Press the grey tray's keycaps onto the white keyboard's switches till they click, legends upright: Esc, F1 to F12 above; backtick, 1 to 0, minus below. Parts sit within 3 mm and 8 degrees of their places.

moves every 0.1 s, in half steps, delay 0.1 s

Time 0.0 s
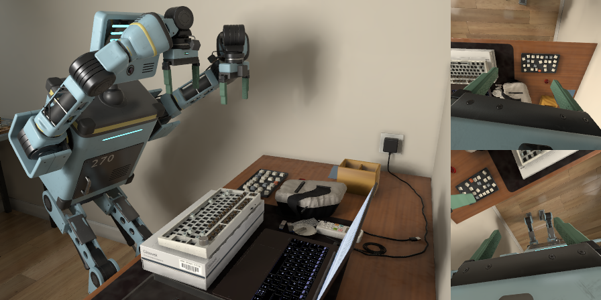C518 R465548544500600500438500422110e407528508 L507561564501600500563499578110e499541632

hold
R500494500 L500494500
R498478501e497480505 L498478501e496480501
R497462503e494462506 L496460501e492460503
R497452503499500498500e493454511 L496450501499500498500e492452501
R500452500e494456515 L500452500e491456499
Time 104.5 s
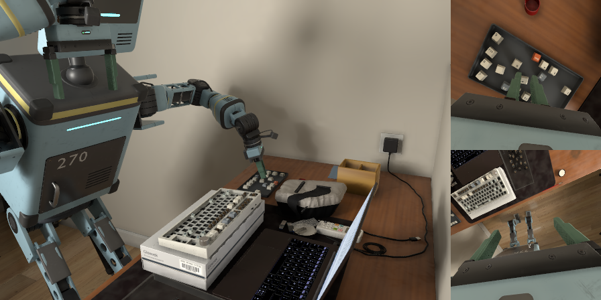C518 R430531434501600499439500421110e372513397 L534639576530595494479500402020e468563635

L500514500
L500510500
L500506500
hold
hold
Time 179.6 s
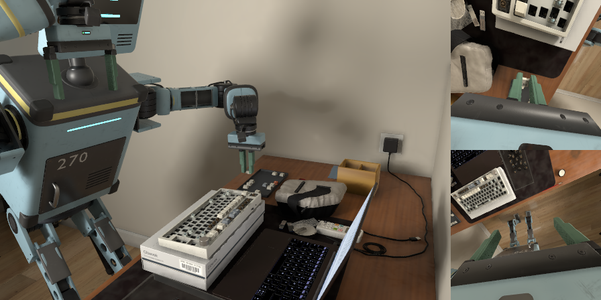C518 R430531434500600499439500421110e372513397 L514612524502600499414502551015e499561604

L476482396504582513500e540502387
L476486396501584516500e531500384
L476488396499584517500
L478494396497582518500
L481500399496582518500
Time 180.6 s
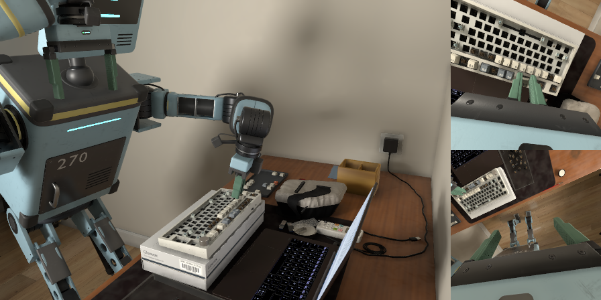C518 R430531434500600499439500421110e372513397 L504611477479597511540498592015e508565549

L500512494
hold
L500502500499500498500
hold
hold
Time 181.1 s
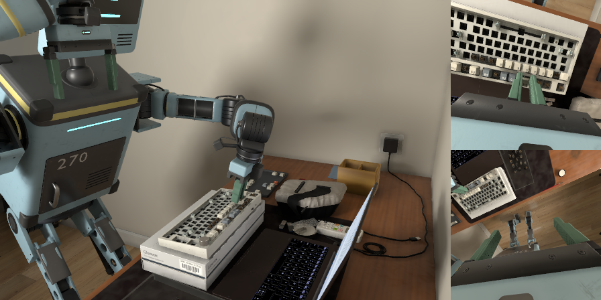C518 R430531434500600499439500421110e372513397 L504613476478597512547500588015e508566546

hold
L500510500
L500520500
L500520500
L501514497
L501508497
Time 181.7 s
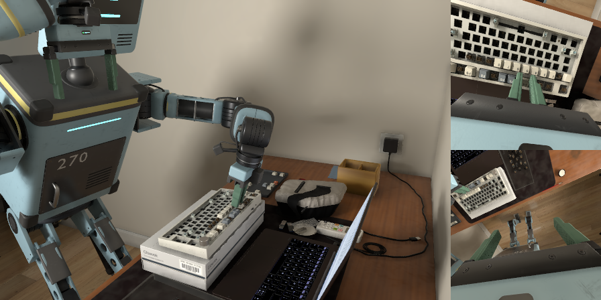C518 R430531434500600499439500421110e372513397 L504616476478597512547500588015e507568546

L500506500500500500503
hold
hold
L500502500
hold
L500500500
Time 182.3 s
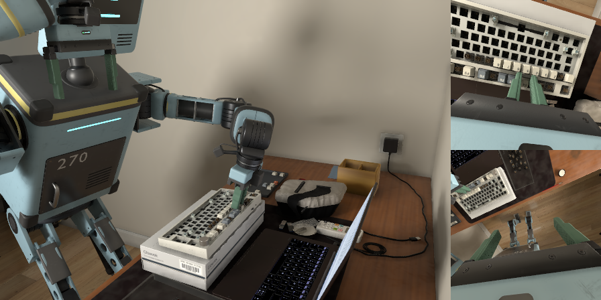C518 R430531434500600499439500421110e372513397 L504618476478597512547500588018e507568546

L500498500
L502490499
L502484499
L501488497
hold
L500500500
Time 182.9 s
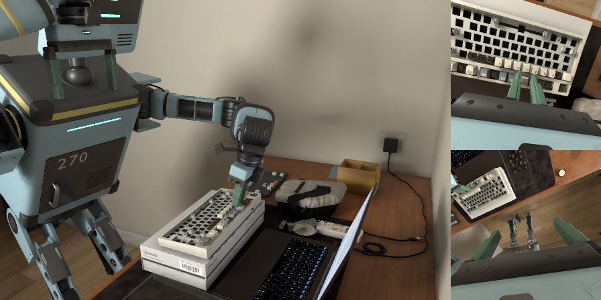C518 R430531434500600499439500421110e372513397 L504615476478597512547500588018e507567546

hold
L500500500500500500482
hold
hold
hold
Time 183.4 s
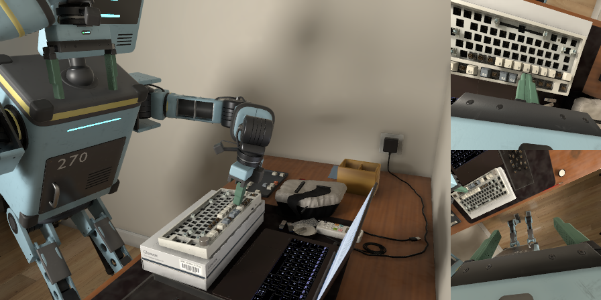C518 R430531434500600499439500421110e372513397 L505615475478597512547500588000e507567546

hold
L500506500
L500512500
L500518500
L500522500
L499526503
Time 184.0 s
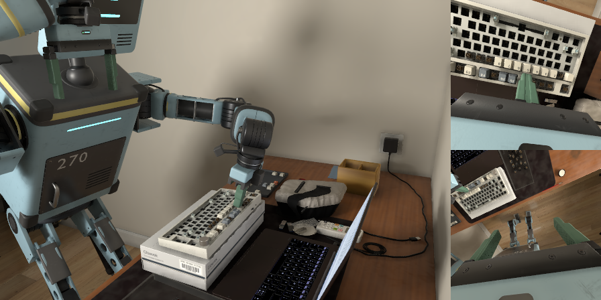C518 R430531434501600499439500421110e372513397 L505617475478597511547500588000e507568546

L499530503
L499532503
hold
hold
L499506503e501494502
L499484503
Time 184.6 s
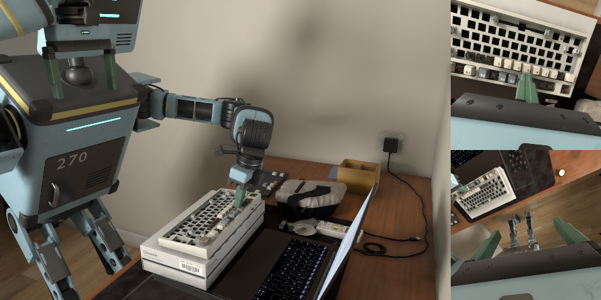C518 R430531434501600499439500421110e372513397 L504617475478597511547500588000e507568546

L499472504
L501470510499498498500
L502474525502480493500
L503476541507458489519
L506482561508438485500
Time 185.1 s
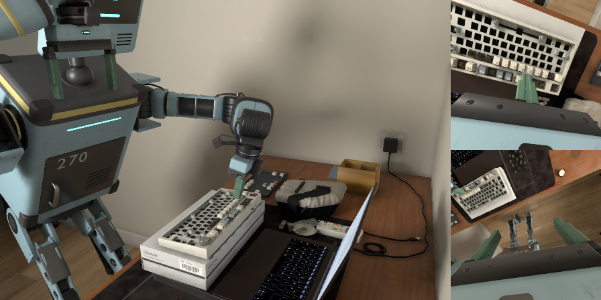C518 R430531434501600499439500421110e372513397 L505611479480597511537497593000e508565549

L508488580508424480500
L508496588506416479500
L508502588504416482500
L510508587503416482500
L512512587501414483500
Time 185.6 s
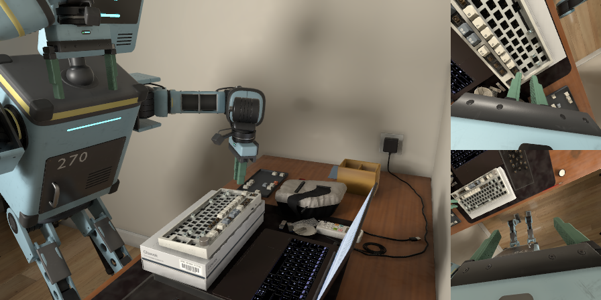C518 R430531434501600499439500421110e372513397 L507609501492600505464493593019e509563573

L513514589499414485500e473494602
L515518590497416486500e466492600
L515520590493416485500
L515522588491414486500
L515526590490414489500
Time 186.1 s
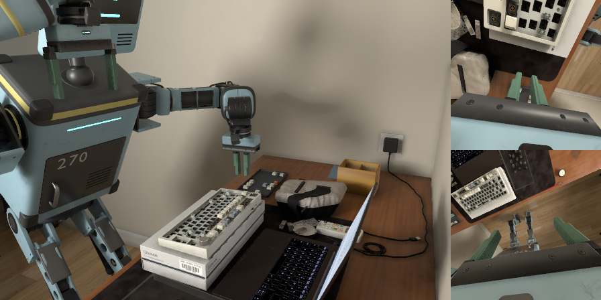C518 R430531434501600499439500421110e372513397 L511614528506600498405506531019e498562606

L515530590488416489500
L515534588486416490500
L514538586482416491500
L515546583480416492500
L514552580478418492500
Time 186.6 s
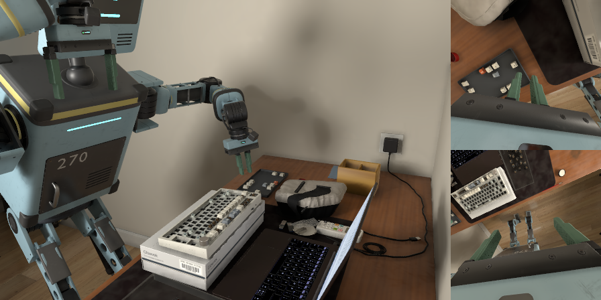C518 R430531434501600499439500421110e372513397 L515623550517598493409513459019e483559624

L510552562478422492500e446486541
L508546542479428494500e466496524
L506536523480440496500e479500513
L504528513484454497500
L500518506491474499500
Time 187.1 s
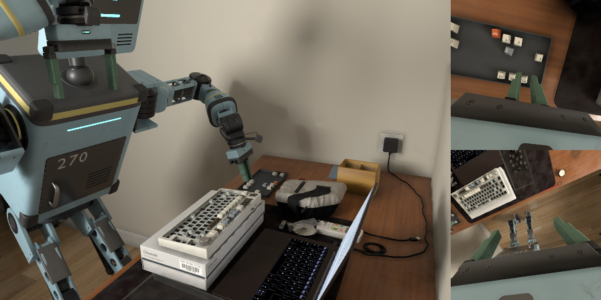C518 R430531434501600499439500421110e372513397 L517635562527595488454502411019e470556634

L501510502497492499500
L501506502
L500504500
hold
hold
hold
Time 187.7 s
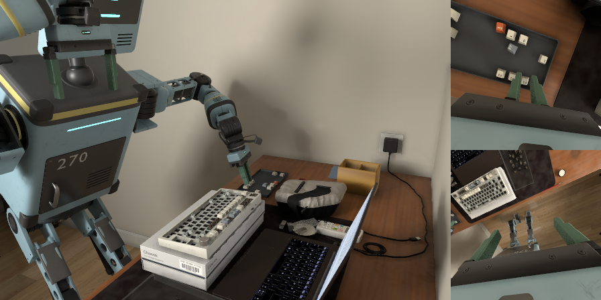C518 R430531434500600499439500421110e372513397 L517637563529595488460500408019e470556634

L500510500
L499518498498502501500
L499518498
L500514500
L500510500
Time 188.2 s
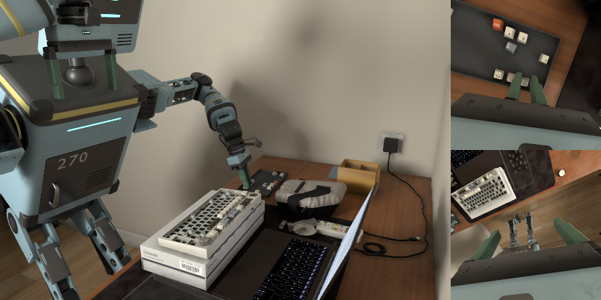C518 R430531434500600499439500421110e372513397 L517641562528595487460499409019e471557633

L500506500
hold
hold
L500500500500500500497
hold
hold
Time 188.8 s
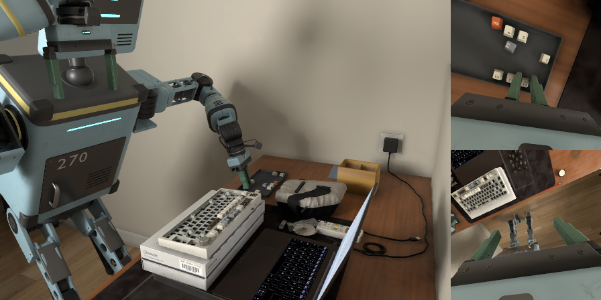C518 R430531434500600499439500421110e372513397 L517642562529595487460499409019e471557633

L500500500500500500497
hold
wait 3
L500490500
L499480498502504499500
L499468490509520501500
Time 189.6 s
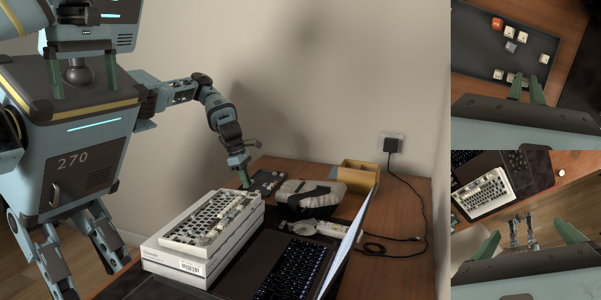C518 R430531434500600499439500421110e372513397 L517640562529595487459500409016e471557633

L497458478516540503500
L497448459520562504500
L496442444523576505500
L492444433523582507500
L490450427522582508500
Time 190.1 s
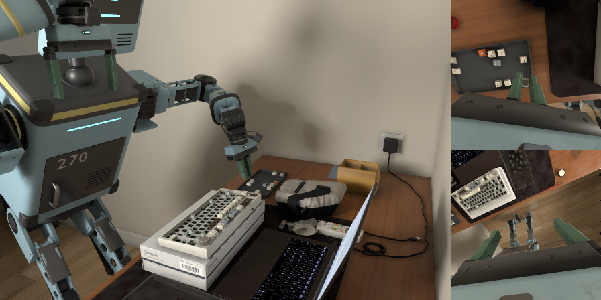C518 R430531434500600499439500421110e372513397 L516626551519598491415512448016e480559627

L492456425520584508500
L492462425518584511500e567512429
L491466423516584511500e564506421
L492468420514584510500e558502422
L490472421510584511500
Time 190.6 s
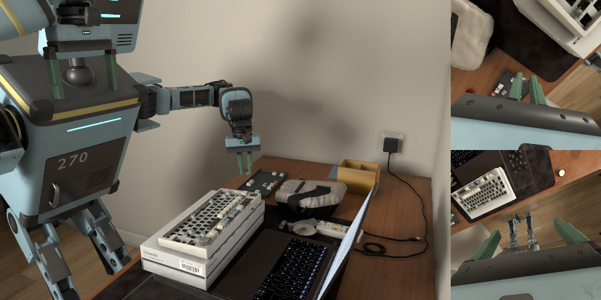C518 R430531434500600499439500421110e372513397 L514616532507600497402508518016e494562612

L491474423509584514500
L493478422505584515500
L493480422503584516500
L493484422501586516500e528494413
L495488422499586517500
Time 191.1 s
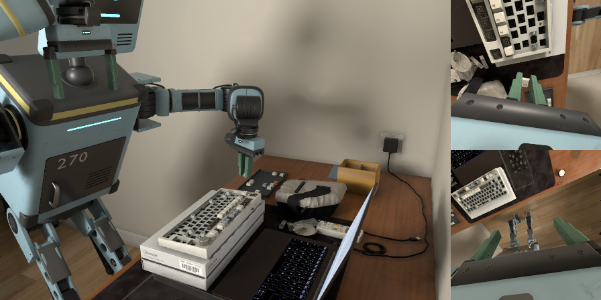C518 R430531434500600499439500421110e372513397 L512610511494600503445494583016e506562588

L497492423497584516500
L498498425496582518500
L499508439494580519500
L499514454491574518500
L499518473491560516500
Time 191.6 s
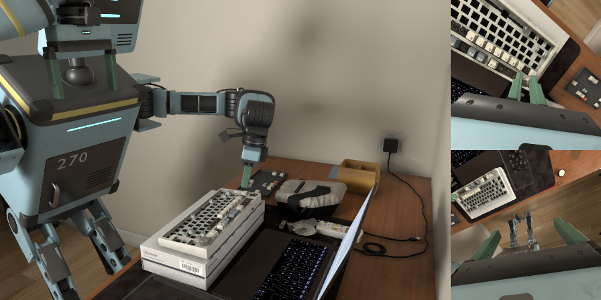C518 R430531434500600499439500421110e372513397 L511610492482598510520494598016e509563564

L502518487494546513500
L503514495496526508500
L499510498
hold
L500502500
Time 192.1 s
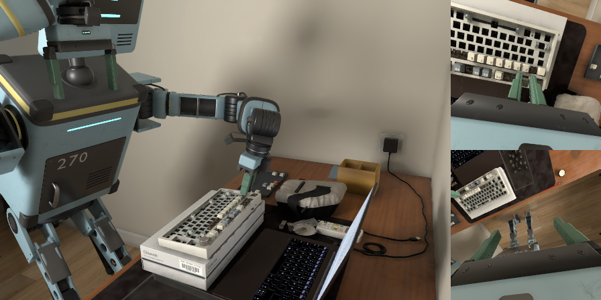C518 R430531434500600499439500421110e372513397 L511613489477597512547500588016e509566558

hold
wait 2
L499510498
L501518497501500497500
L501518497
L501512497
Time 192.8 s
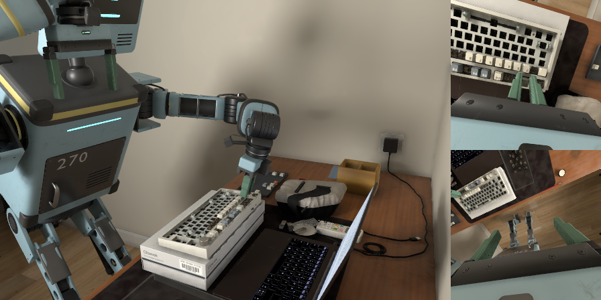C518 R430531434500600499439500421110e372513397 L511616488478597512547499588016e509567558

L500510500
L500506500500500500503
L500504500
hold
L500502500
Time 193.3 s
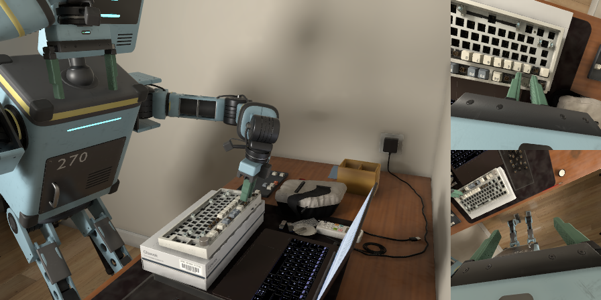C518 R430531434500600499439500421110e372513397 L511618488479597512547499588019e509568558

hold
hold
L500498500
L502488499
L502482499
L502486499
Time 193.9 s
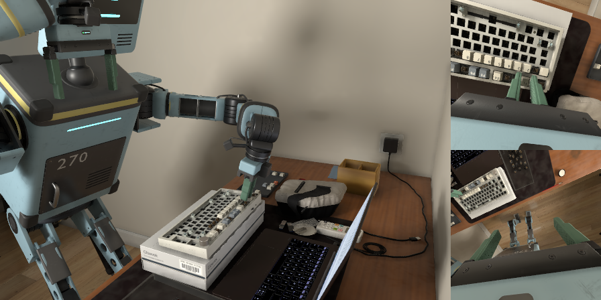C518 R430531434500600499439500421110e372513397 L511616488479597512547499588019e509567557

hold
hold
hold
L500500500500500500481
hold
hold
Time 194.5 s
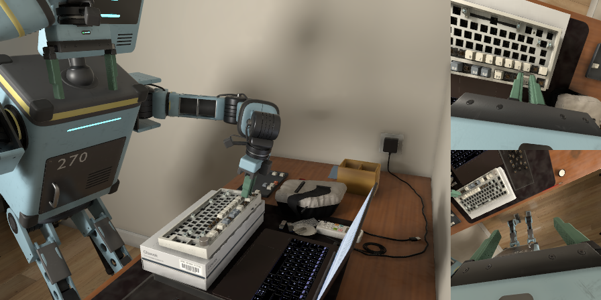C518 R430531434500600499439500421110e372513397 L511615488479597512547499588000e509567557

hold
L500504500
L500510500
L500516500
L500520500e500502500
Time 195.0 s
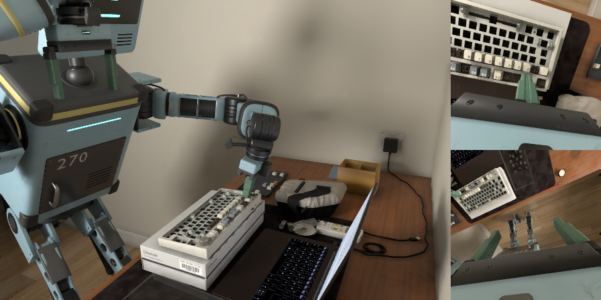C518 R430531434500600499439500421110e372513397 L511617488479597512547499588000e509567557

L498522501
L499528503
L499530503501500502500
hold
hold
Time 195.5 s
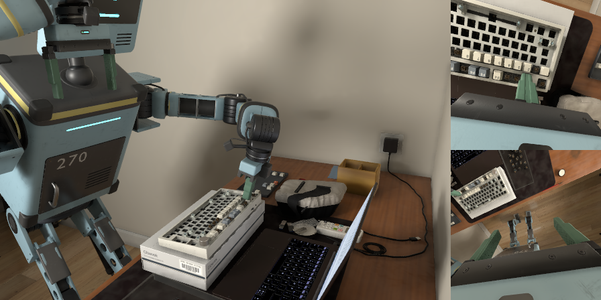C518 R429531434501600499439500421110e372513397 L512617488479597511547500588000e509567558

L497506503
L497482505
L501470508
L503466516500498500500
L508472537499490498500
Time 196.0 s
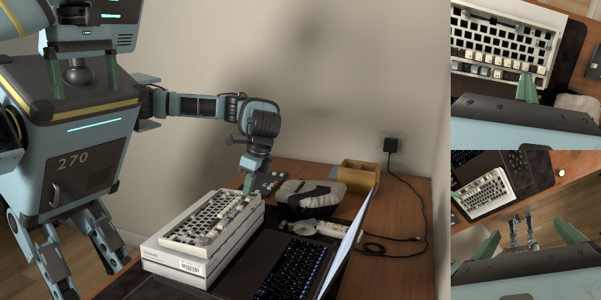C518 R430531434500600499439500421110e372513397 L512612490478597512546499589000e509565559

L518476561499480498520
L528484590499470498500
L535490611499464496500
L536498621497462497500
L536504621497462499500e466490619
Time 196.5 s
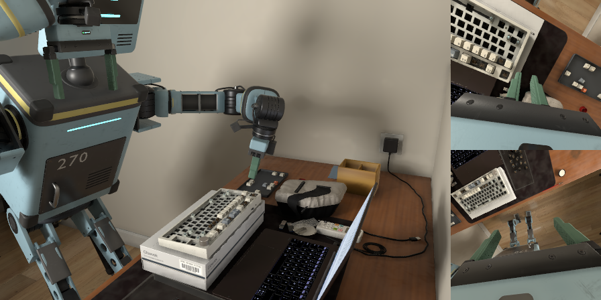C518 R430531434501600499439500421110e372513397 L520609515479598504520500598020e506563585

L536510619500462500500e460490606
L536512619500462500500e455494597
L537516618498462501500e450494591
L536522619498462501500e449494580
L537524618498460501500
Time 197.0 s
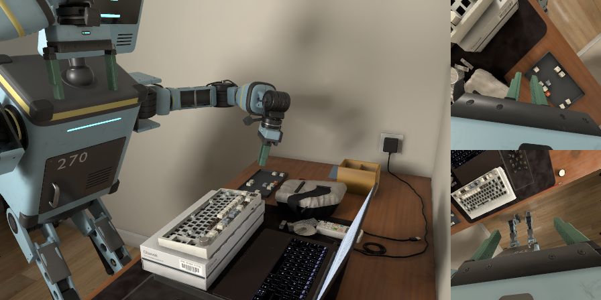C518 R430531434500600499439500421110e372513397 L529612544479598495487502599020e497562607

L537530618499460503500
L538534614499462504500
L538538614499462504500
L535546611499462503500
L533554605497462503500
